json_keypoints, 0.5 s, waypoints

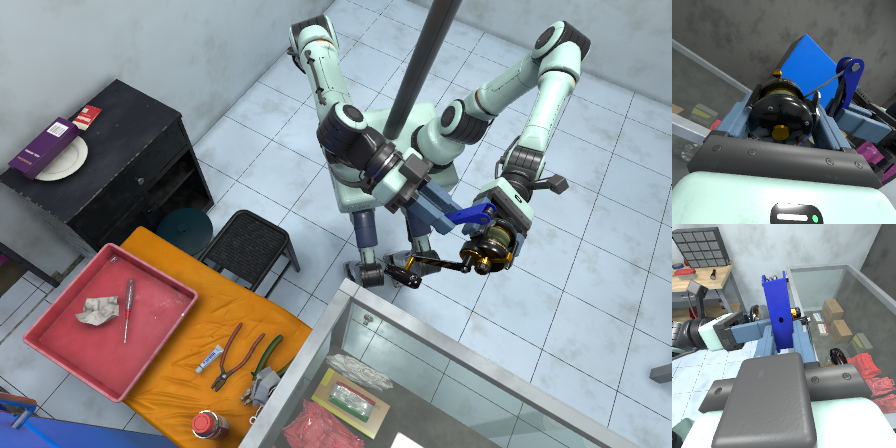R 351 -131 551, 73 62 -28, 68 -72 15, 26. L 394 -65 509, 70 -70 16, -68 -58 45, 76. Camera 632 -415 1158, -45 15 -88, 24 97 4
{"right": {"points": [263.5, -206.1, 584.8, 335.3, -114.5, 547.3, 366.6, -148.1, 554.1]}, "left": {"points": [310.1, 19.1, 490.3, 361.0, -92.6, 530.9, 426.5, -37.0, 487.3]}}

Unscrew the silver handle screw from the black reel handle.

{"right": {"points": [224.2, -241.7, 538.4, 301.9, -152.8, 514.7, 316.1, -166.6, 517.6]}, "left": {"points": [309.9, 19.0, 490.7, 373.9, -81.2, 523.5, 412.8, -48.6, 497.7]}}
